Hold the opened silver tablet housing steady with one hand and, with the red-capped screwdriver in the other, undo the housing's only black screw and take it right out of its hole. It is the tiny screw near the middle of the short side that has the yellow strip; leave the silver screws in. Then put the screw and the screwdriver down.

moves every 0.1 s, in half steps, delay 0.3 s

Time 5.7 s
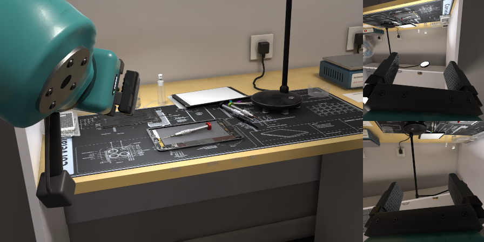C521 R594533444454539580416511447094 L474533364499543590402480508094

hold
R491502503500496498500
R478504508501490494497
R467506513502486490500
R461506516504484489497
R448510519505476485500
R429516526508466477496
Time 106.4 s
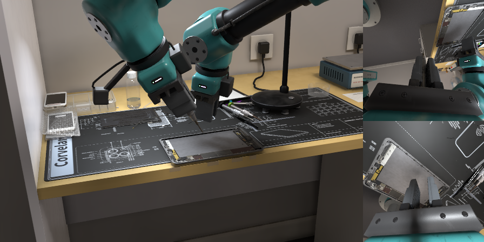C521 R510582473487598517535488593019 L503559417547584528497470595010

R440510449493448517500 L519482436542534517500
R457526464496466511500 L515488448532526516500
R476538484499488506497 L510492465520518512500
R489532494 L508496477513512508500
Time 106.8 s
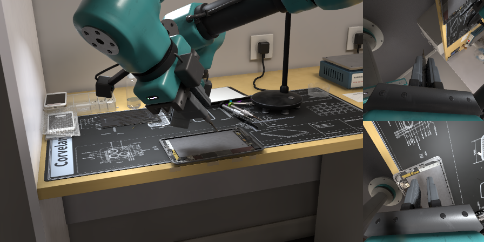C521 R495582460473596498489499599016 L508554401551576541532439573010

L505496485507508505500
L504496489508506503500
R502500500 L504496489508504503500
L504498490504502503500
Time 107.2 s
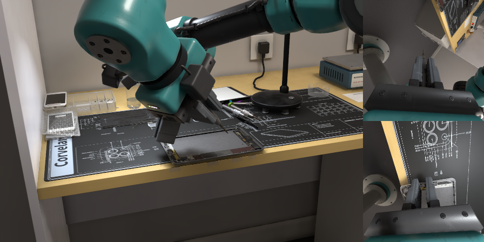C521 R488588455468595492474500597013 L510552392550573547548431555010

L501500496
hold
hold
R500508498501498494500
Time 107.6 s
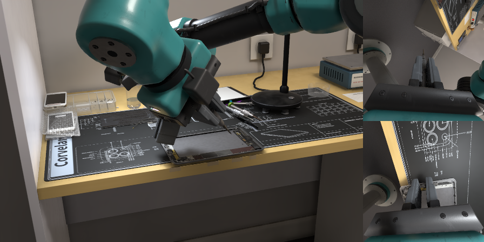C521 R488588455468595492474500597013 L511551390550572549551430550010

R501516494502496488500
R499520494502496488500
R501516496
R500514498
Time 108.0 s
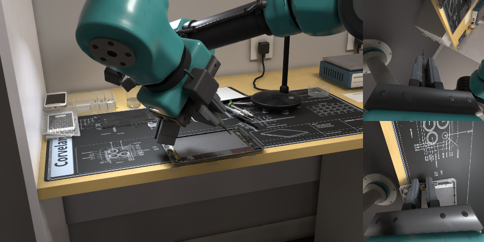C521 R489589455471595492473500596013 L511551390550572549551430550010

R500510500
hold
R500502500
R500500500500500500497
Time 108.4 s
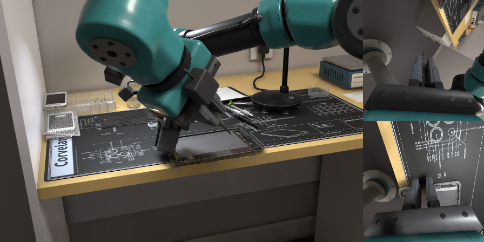C521 R489593454475597493472500596013 L511551390550572549551430550010

hold
hold
R500500500500500500497
hold
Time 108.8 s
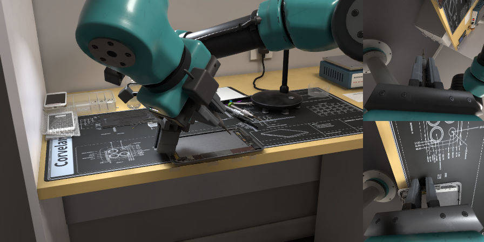C521 R489593454475597493472500596010 L511551390550572549551430550010

R500500500500500500497
hold
hold
hold
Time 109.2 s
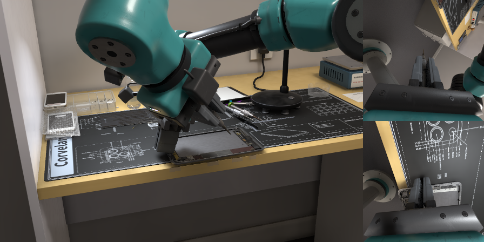C521 R489593454475597493472500596002 L511551390550572549551430550010

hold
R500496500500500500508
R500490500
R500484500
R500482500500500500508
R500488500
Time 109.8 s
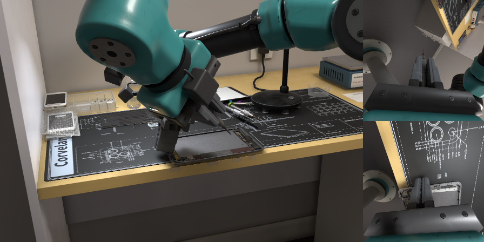C521 R489593454475597493472500596002 L511551390550572549551430550010

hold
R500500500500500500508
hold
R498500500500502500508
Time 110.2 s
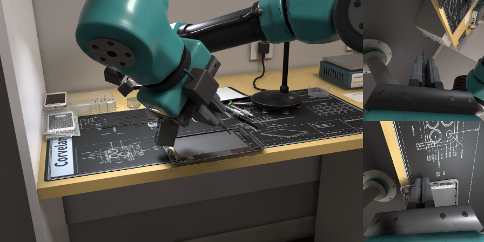C521 R489590454475597493472500596002 L511551390550572549551430550010

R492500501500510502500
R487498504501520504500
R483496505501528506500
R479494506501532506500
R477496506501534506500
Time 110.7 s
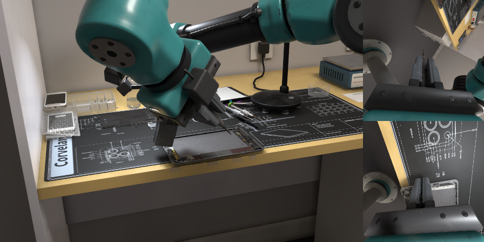C521 R487590454474596494477500597003 L511551390550572549551430550010

R479498506501534508500
R481502507501534508500
R481502507503532509500
R479506506501532506500
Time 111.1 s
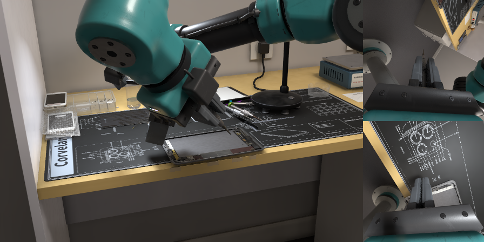C521 R483589456469595501501499600002 L511551390550572549551430550010

R479508506501534506500
R479510506501532506500
R481506507503530509500
R487510504501522506500
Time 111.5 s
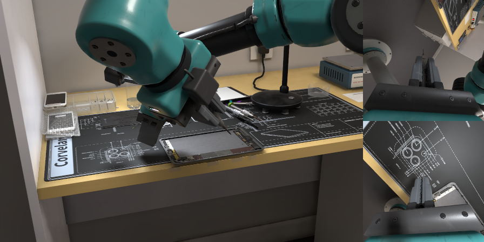C521 R479590457465593510526499597002 L511551390550572549551430550010

R493512503500512502500
R498514502500504500500
R500514500
R500508500
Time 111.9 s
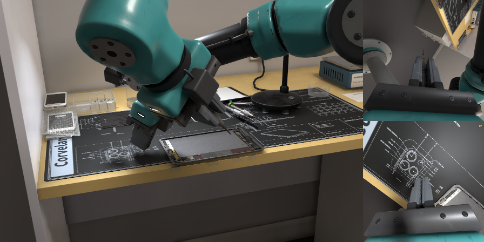C521 R475591458463591518543500590002 L511551390550572549551430550010

hold
hold
hold
R500500500500500500512
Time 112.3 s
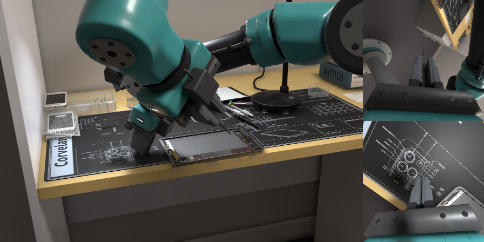C521 R475594458464591518545500589002 L511551390550572549551430550010

hold
hold
hold
hold
hold
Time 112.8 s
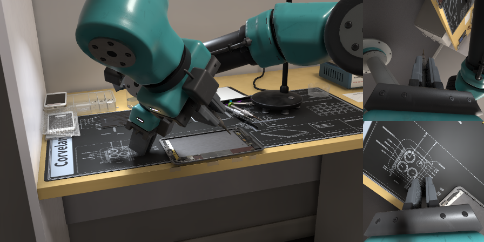C521 R475594458464591518545500589014 L511551390550572549551430550010

hold
hold
R506474499500500500505
R515448496500498500510
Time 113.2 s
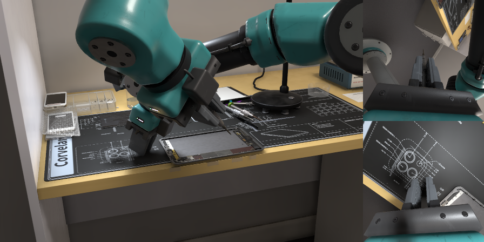C521 R475594458464591518545500589014 L511551390550572549551430550010

R535430498496488497500
R555438497493474493500
R576444495491456492500
R589456489487442494500
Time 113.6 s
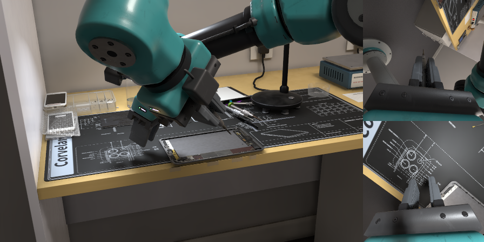C521 R477587458464591518543500590024 L511551390550572549551430550010

R592458483486438502500
R593454477485436507503 L501498504
R586450470487436514500 L502492523
R585448466488436520500 L504484545
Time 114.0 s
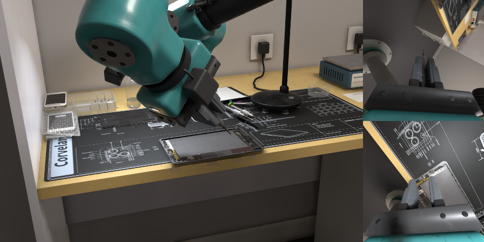C521 R494576456465594498510505599024 L511551390550572549551430550010

R579442463490442525500 L507476568
R574440460491444529500 L507470587
R565442462492452533500 L510466597
R555448465495460532500 L509466601
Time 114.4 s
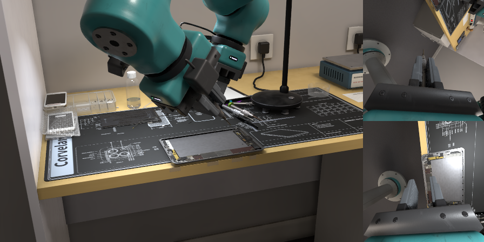C521 R512565449460588474464511593027 L512549397550572549551430550010

R535466472496470524500 L514474598
R512488476497482516500 L516488586502500500500
R499508482499490508500 L521506568
R492514486 L524522547
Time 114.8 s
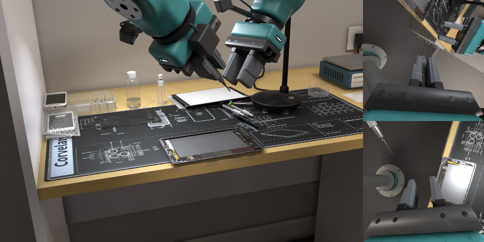C521 R526553442453577457435502576027 L514542418550572548551431550010

R491514490 L526534535
L526538529
L524536524
L519528519
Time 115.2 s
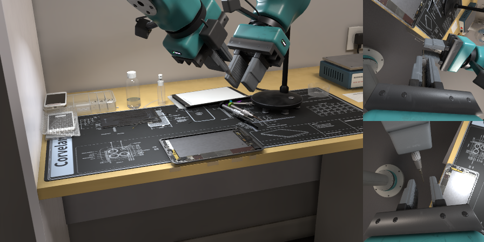C521 R525554438452574453430499571027 L519544431550572549551430550010

L510516510
R500500500500500502473
hold
R500500502500500500500
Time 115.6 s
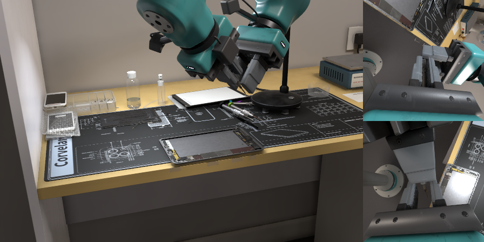C521 R525555438452574453430500571027 L523551436550572549551430550010

hold
R500500500
hold
hold
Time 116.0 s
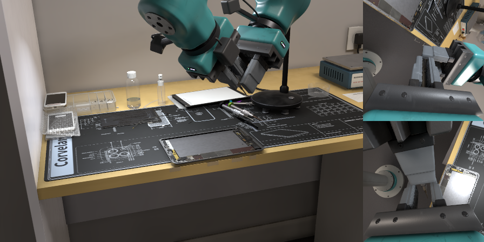C521 R525555438451574453430499571027 L524551436550572549551430550010

hold
hold
hold
L500500502500500500522
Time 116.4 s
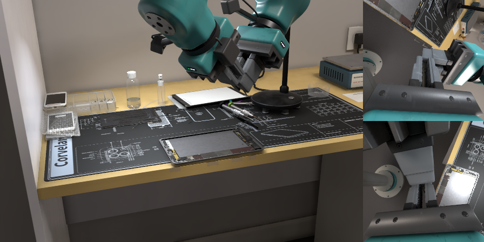C521 R525555438451574453430499571010 L524551436550572549551430550010

hold
hold
hold
hold
hold
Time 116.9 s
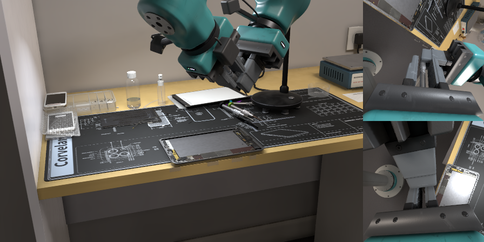C521 R525555438452574453430499571010 L524551436550572549551430550028

L493490493
L479472480
L466454464500500502503
L457444452497500504500
L455456444492500509505
